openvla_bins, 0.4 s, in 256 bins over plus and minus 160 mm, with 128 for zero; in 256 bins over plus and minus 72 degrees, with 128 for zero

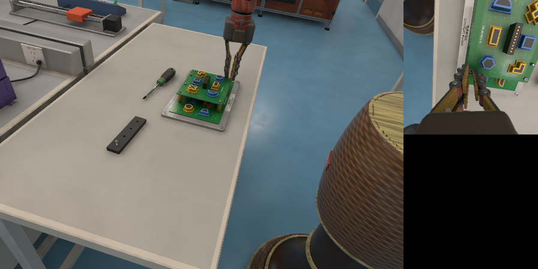R 99 -214 970, -11 75 65, -99 -12 -3, 8. Camera 531, 11 -75 -65

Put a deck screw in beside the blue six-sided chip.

131 129 127 120 183 175 11
